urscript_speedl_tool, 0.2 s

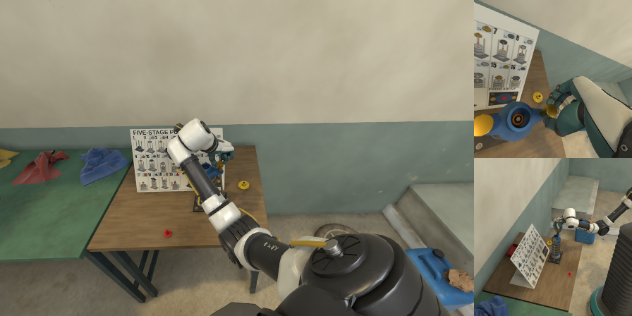R -67 510 561, 0 100 0, 58 0 81, 19, tips 15 30 124, 24 63 125, 6 64 124, -10 40 62, -21 39 56. Base. Head -42 41. Camera 756, 0 65 76, 100 0 0

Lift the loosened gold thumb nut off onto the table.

speedl(in_tool([-0.001, 0.000, -0.003, 0.01, -0.01, -1.58]), a=5)
rq_move(242)
set_thumb([0.000, 0.000, 0.000])
set_index([0.000, 0.000, 0.000])
set_middle([0.000, 0.000, 0.000])
set_ring([0.000, 0.000, -0.007])
set_little([-0.003, 0.000, -0.008])
set_base([0.000, 0.000, 0.00])
set_head([0.00, 0.00])
